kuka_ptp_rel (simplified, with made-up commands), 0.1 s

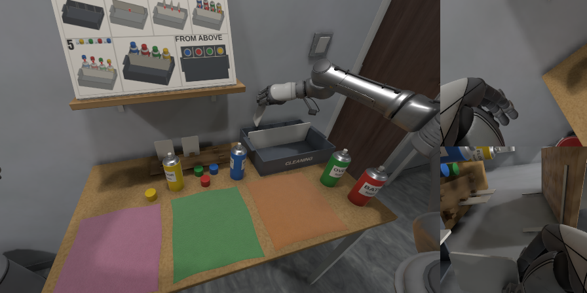R joints 62 76 -50 81 137 -41 -104, 783 -388 217, 76 16 -63, -1 97 24, 0, tips 18 45 132, 20 60 134, 6 59 134, -11 57 131. L joints 105 105 -91 123 -100 72 -131, 489 396 249, -3 14 -99, -99 -15 1, 69, tips 12 -8 134, 25 -93 135, 6 -93 135, -11 -94 131. Torso joints 604. Base. Head -15 38. Camera 138 -23 545, 76 -20 -62, -26 -97 0

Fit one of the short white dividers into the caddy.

R: PTP_REL {A1 -0.14, A2 -0.36, A3 0.38, A4 -0.78, A5 0.20, A6 -0.73, A7 -0.61}
R: SET_thumb({thumb_x -1.0, thumb_y 0.1, thumb_z -0.1})
R: SET_index({index_x -0.2, index_y 1.6, index_z 1.0})
L: GRIP(69.2)
